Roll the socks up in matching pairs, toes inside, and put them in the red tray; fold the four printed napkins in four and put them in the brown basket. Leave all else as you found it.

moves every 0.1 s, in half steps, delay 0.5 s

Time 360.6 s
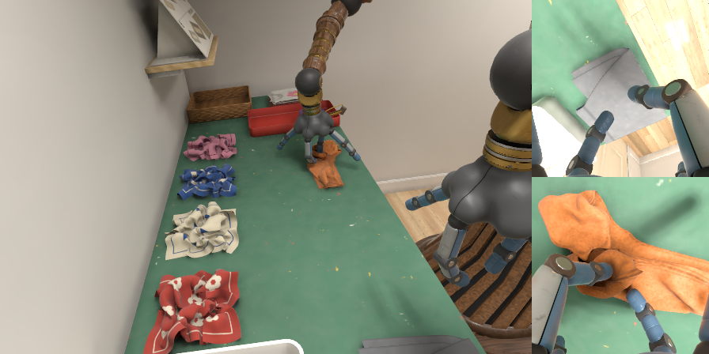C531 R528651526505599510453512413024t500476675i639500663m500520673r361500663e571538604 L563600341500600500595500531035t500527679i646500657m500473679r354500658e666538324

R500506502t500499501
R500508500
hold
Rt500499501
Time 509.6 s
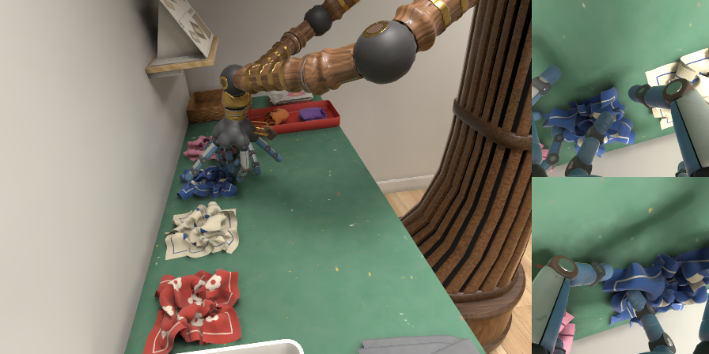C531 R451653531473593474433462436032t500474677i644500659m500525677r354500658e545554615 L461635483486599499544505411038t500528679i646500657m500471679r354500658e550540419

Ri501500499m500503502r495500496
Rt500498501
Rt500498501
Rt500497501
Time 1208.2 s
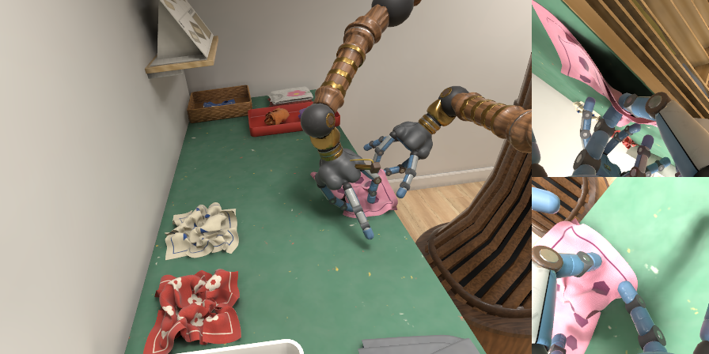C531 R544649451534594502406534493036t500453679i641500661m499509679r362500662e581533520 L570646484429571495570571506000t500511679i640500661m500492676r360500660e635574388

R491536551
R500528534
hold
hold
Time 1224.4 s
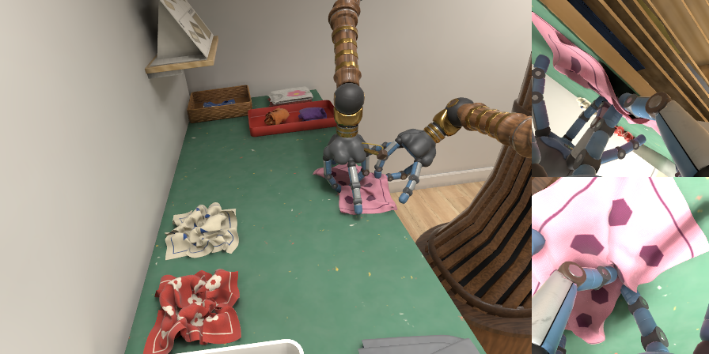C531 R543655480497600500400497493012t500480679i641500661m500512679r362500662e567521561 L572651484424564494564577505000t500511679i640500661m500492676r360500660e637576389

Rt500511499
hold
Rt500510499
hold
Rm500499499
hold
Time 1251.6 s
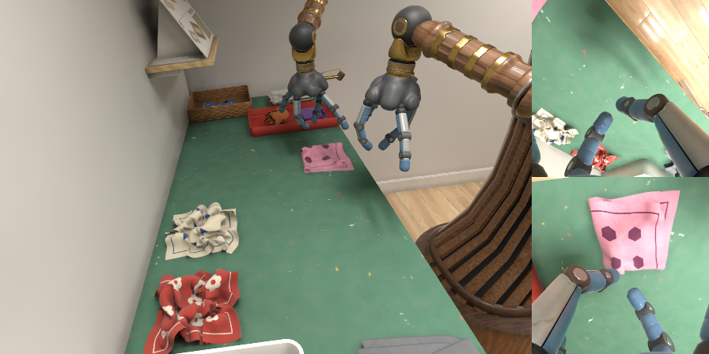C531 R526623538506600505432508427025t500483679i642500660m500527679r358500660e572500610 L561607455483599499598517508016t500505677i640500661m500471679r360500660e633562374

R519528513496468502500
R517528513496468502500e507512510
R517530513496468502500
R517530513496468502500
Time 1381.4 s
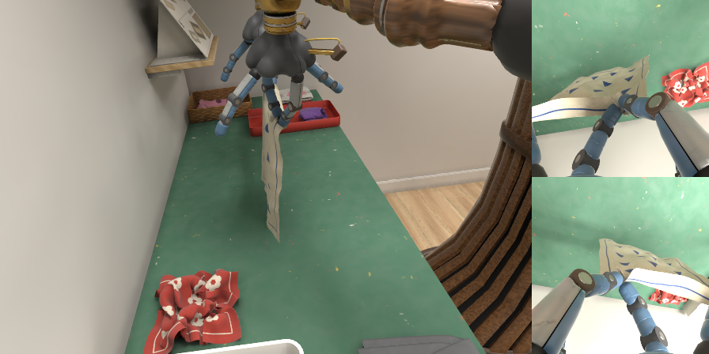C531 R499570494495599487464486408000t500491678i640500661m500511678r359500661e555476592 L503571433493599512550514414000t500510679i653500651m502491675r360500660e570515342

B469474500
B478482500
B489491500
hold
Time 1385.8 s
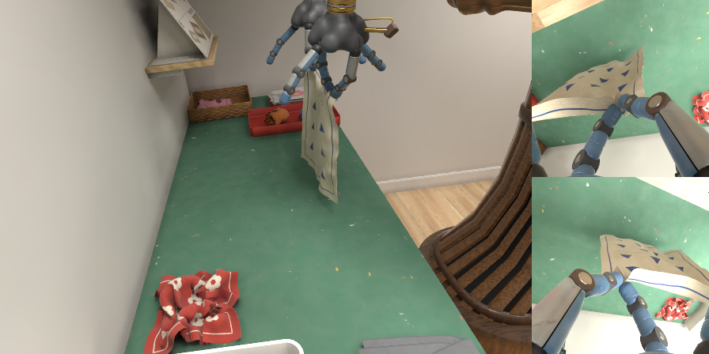C531 R527570521495599487464486408000t500491678i640500661m500511678r359500661e583476618 L532571461493599512550514414000t500510679i653500651m502491675r360500660e598515369

hold
hold
hold
hold
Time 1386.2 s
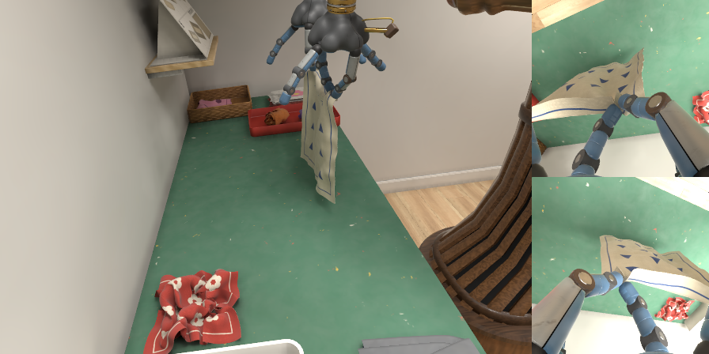C531 R527570521495599487464486408000t500491678i640500661m500511678r359500661e583476618 L532571461493599512550514414000t500510679i653500651m502491675r360500660e598515369

hold
hold
hold
hold
hold
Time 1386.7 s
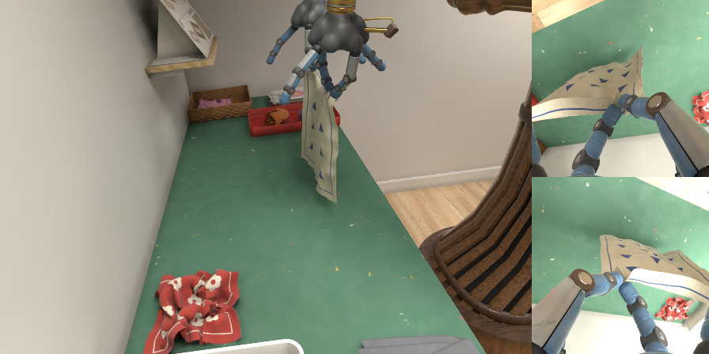C531 R527570521495599487464486408000t500491678i640500661m500511678r359500661e583476618 L532571461493599512550514414000t500510679i653500651m502491675r360500660e598515369

R526500502 L526500500
R548500503 L548500503
R556500502e511494515 L558500502
R556500502 L556500502
R554502502 L554502502
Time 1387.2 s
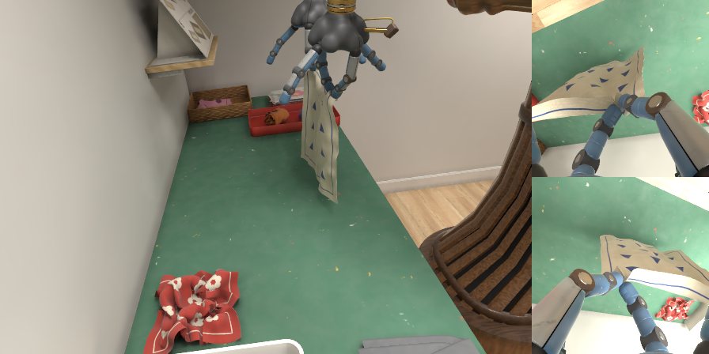C531 R527570521495599487464486408000t500491678i640500661m500511678r359500661e583476618 L532571461493599512550514414000t500510679i653500651m502491675r360500660e598515369

R552502503 L552502503e513506487
R554502502 L552502503e513504487
R554502502 L554502500500498498500e515506487
R554502502 L556502502
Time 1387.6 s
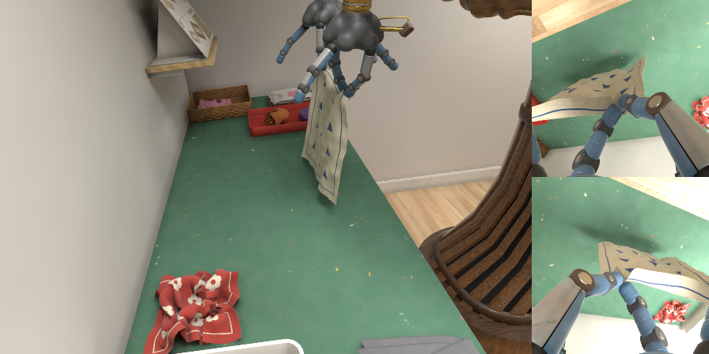C531 R538571522495599487464486408000t500491678i640500661m500511678r359500661e586474622 L543571461492599512550514414000t500510679i653500651m502491675r360500660e602518365

R554502502e507496508 L554502502
R548502505 L548504503
R542504505 L542504503
R540506503 L540506503
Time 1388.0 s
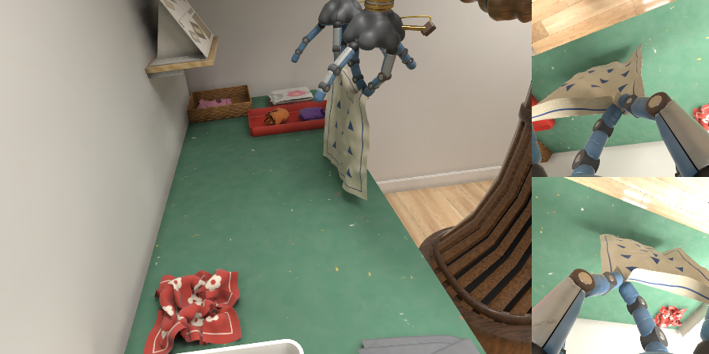C531 R550572522494599487464486408000t500491678i640500661m500511678r359500661e589473626 L554572462492599512551514415000t500510679i653500651m502491675r360500660e606520361

R540506503 L540506503
R540506503e504500506 L540506503
R540506503e504498506 L540506503
R540504503 L540506503
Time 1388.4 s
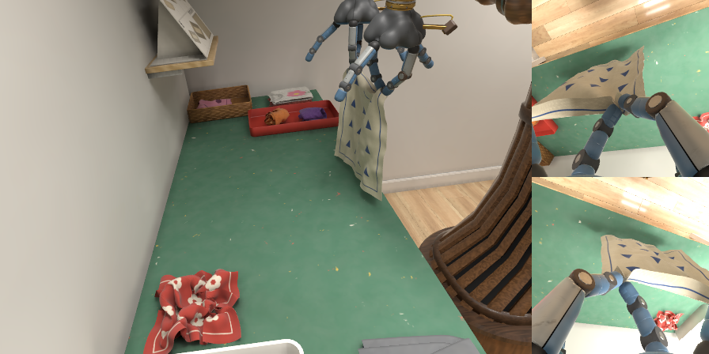C531 R560573523495599487464486408000t500491678i640500661m500511678r359500661e591473628 L565573462492599512551514415000t500510679i653500651m502491675r360500660e609522359

R540504503 L540504503
R540506503 L540504503
R538508502 L536506504e506504496
R526512500 L524512502
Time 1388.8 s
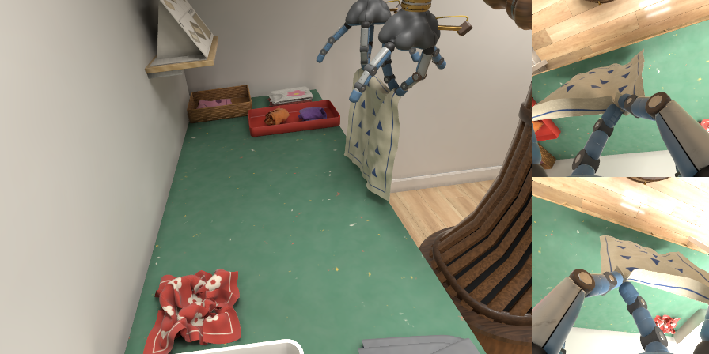C531 R568574524495599487464486408000t500491678i640500661m500511678r359500661e592472630 L573574463493599512551514415000t500510679i653500651m502491675r360500660e612524358

R512516501 L512518501
R504520500 L506520502
R504520500 L504520500
R506520500e494508496 L504520500
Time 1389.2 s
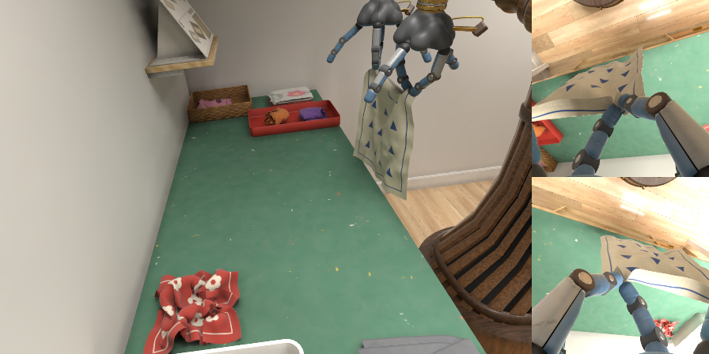C531 R577576524495599487463486408000t500491678i640500661m500511678r359500661e593474632 L581576464493599512551514415000t500510679i653500651m502491675r360500660e614526357

R506518500e494508494 L506520500
R506518502 L506518500
R506518502 L506516500
R504510500 L504510502
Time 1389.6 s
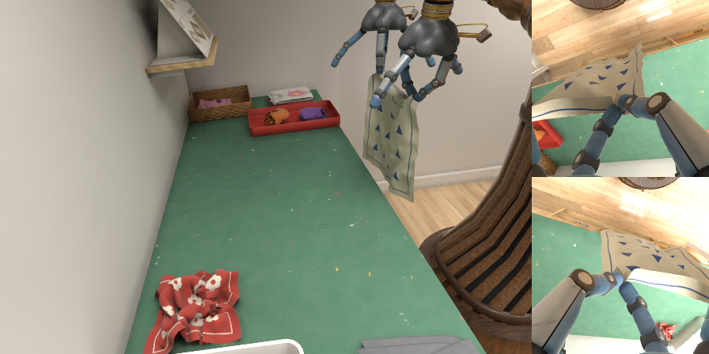C531 R578580524495599487464486408000t500491678i640500661m500511678r359500661e593477632 L583580464493599512551514415000t500510679i653500651m502491675r360500660e615529357

hold
hold
hold
hold
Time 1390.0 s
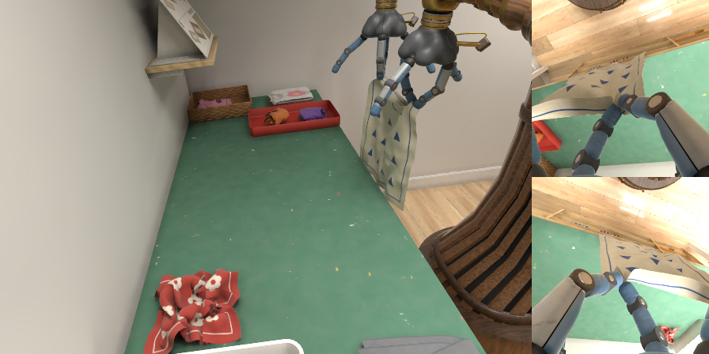C531 R579584525495599487464486408000t500491678i640500661m500511678r359500661e592479631 L584585464493599512551514415000t500510679i653500651m502491675r360500660e617531356

R500500500 L500498498
R490500499 L492500499
R480500499 L482502497
R476502498 L476502498
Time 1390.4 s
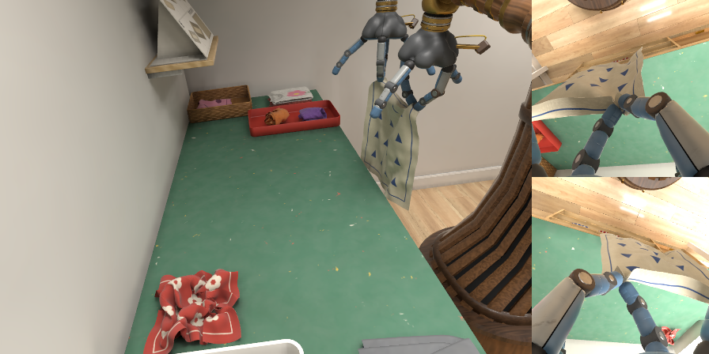C531 R579585524495599487464486408000t500491678i640500661m500511678r359500661e592480631 L584585464493599512551514415000t500510679i653500651m502491675r360500660e617531357

R476502498 L476500498
R478500497 L476502498
R476500498 L478502497
R476502498e491498489 L478500497
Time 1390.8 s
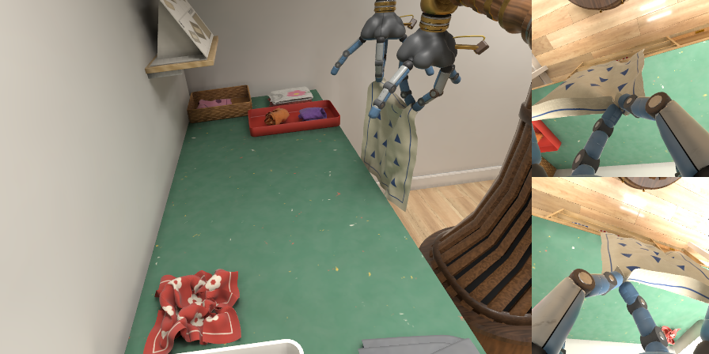C531 R576585524495599487464486408000t500491678i640500661m500511678r359500661e592480631 L581585464493599512551514415000t500510679i653500651m502491675r360500660e616531357

R476502498 L476500498500500502500
R478500497 L476502498
R478500497 L476502498
R476500498500500502500 L476500498
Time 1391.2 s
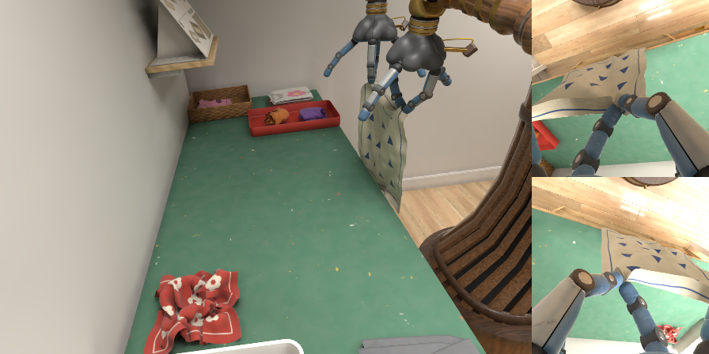C531 R571586524495599487464486408000t500491678i640500661m500511678r359500661e591481630 L575586463493599512551514415000t500510679i653500651m502491675r360500660e615531358

R476502498 L476502498e488492507
R478506497 L478506497
R478510497 L480510497
R478514497 L480512497
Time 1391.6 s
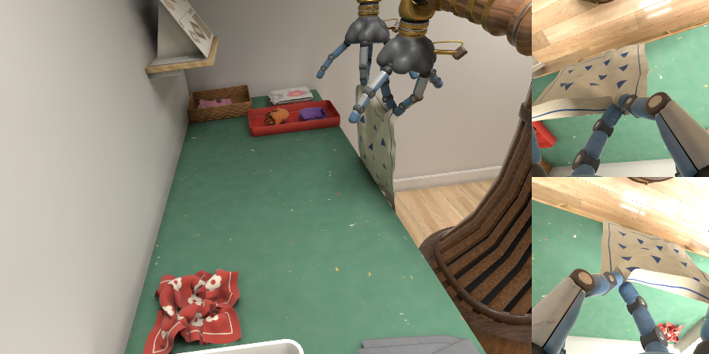C531 R565586523495599487464486408000t500491678i640500661m500511678r359500661e589481628 L569587463493599512551514415000t500510679i653500651m502491675r360500660e614530359

R478514497 L478514497
R480514497 L478514499
R480512499e491510489 L478512499
R478512499e491508489 L480512497
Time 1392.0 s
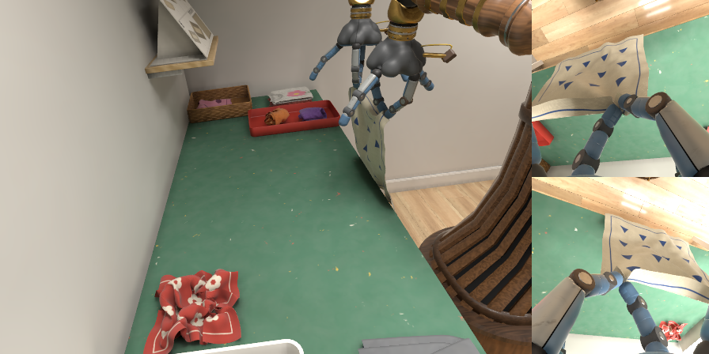C531 R559588523495599487464486408000t500491678i640500661m500511678r359500661e588482627 L564588462493599512551514415000t500510679i653500651m502491675r360500660e612529360

R478514499e491510489 L480514497
R480516497 L478516497
R478518497 L478518497
R478520497 L478522497e493498511
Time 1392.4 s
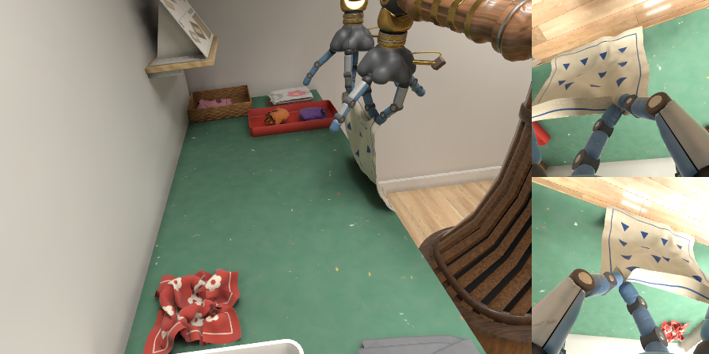C531 R554591522495599487464486408000t500491678i640500661m500511678r359500661e586485625 L558591462493599512551514415000t500510679i653500651m502491675r360500660e611530361

R478522497 L478522497e493500511
R478522497 L478520497
R480520497 L480520499
R480518497 L480520497
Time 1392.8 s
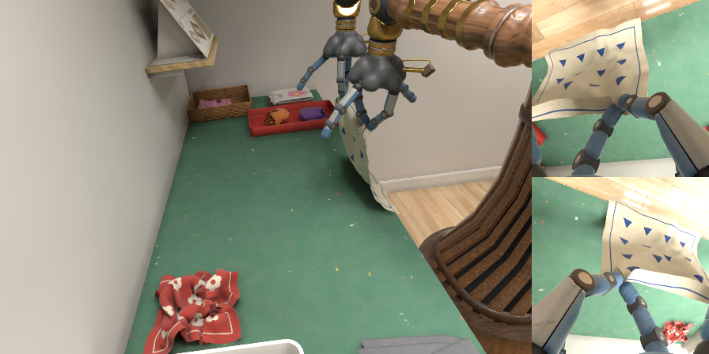C531 R548595522495599487464486408000t500491678i640500661m500511678r359500661e585487623 L553595461493599512551514415000t500510679i653500651m502491675r360500660e610532363

R480520499 L480522497
R480522499 L480520497
R480520499 L480520497
R480520497 L480520499
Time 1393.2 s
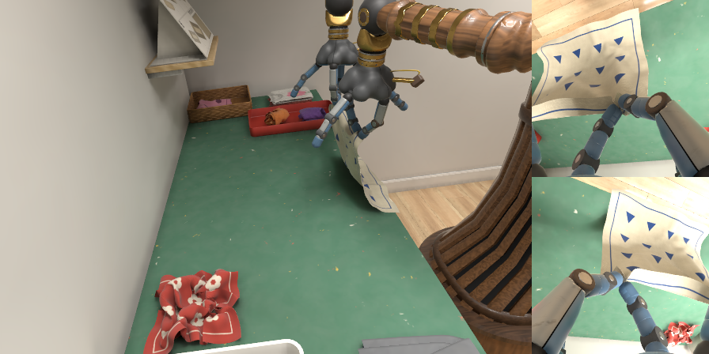C531 R543600522495599487464486408000t500491678i640500661m500511678r359500661e583491620 L548600461493599512551514415000t500510679i653500651m502491675r360500660e609533364

R480520497e489512481 L480520499
R480520497e491516483 L480520497
R480520499e493522484 L482520497
R482522499e493522484 L482520497
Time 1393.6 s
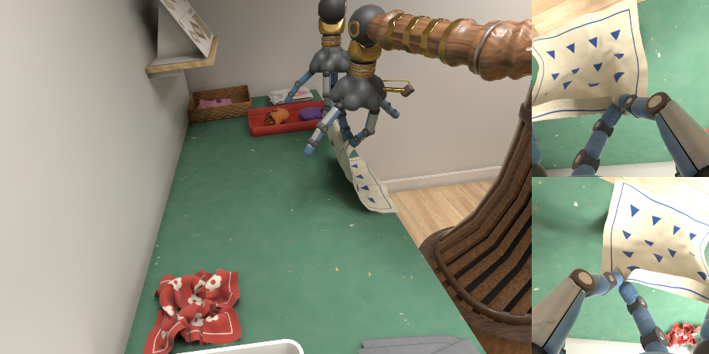C531 R538605521495599487464486408000t500491678i640500661m500511678r359500661e582495618 L543606460493599512551514415000t500510679i653500651m502491675r360500660e608534367

R482522497e491520481 L482522499
R480520497e491518481 L480520499
R482518499 L482518497
R492510499 L490510497
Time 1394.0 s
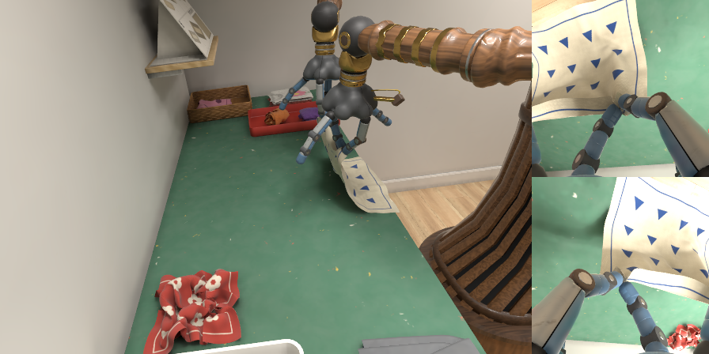C531 R533610521495599487464486408000t500491678i640500661m500511678r359500661e580498615 L538610460493599512551514415000t500510679i653500651m502491675r360500660e607536369

hold
hold
R502498500
hold
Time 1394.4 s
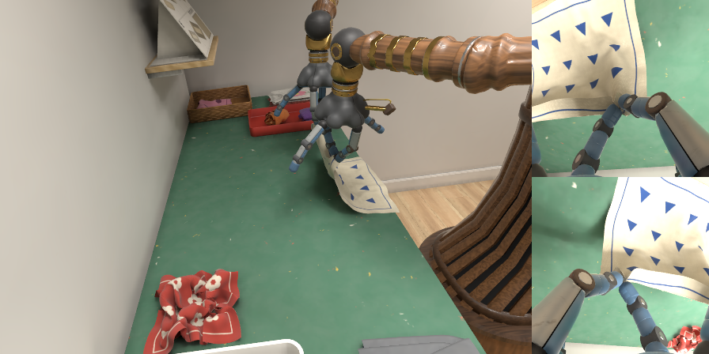C531 R528615521495599487464486408000t500491678i640500661m500511678r359500661e579502612 L533615460493599512551514415000t500510679i653500651m502491675r360500660e605537371

hold
L500500502
L502500504
hold
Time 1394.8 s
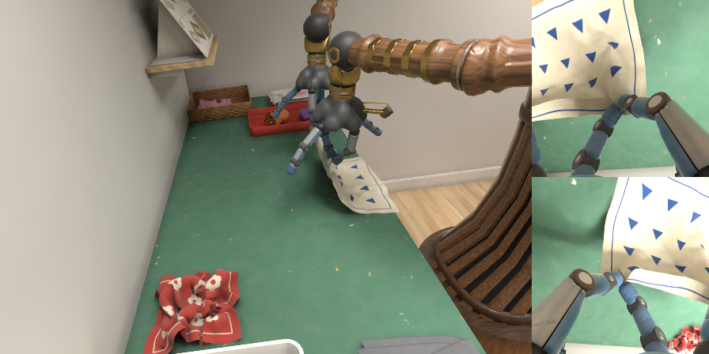C531 R528616520495599487464486408000t500491678i640500661m500511678r359500661e579502612 L533616459493599512551514415000t500510679i653500651m502491675r360500660e606537372

hold
L502498500
R502500500
hold
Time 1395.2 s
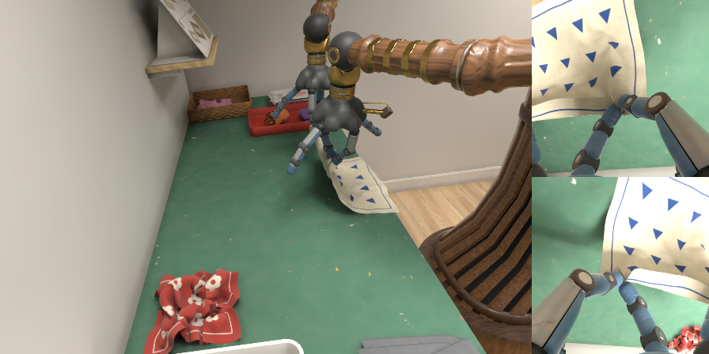C531 R528616520495599487464486408000t500491678i640500661m500511678r359500661e579502612 L532616460493599512551514415000t500510679i653500651m502491675r360500660e605538372

R500504500 L498502500
R496510498 L494510498
R492516499 L490518497
R492518499 L488520497
R492518499 L490518497
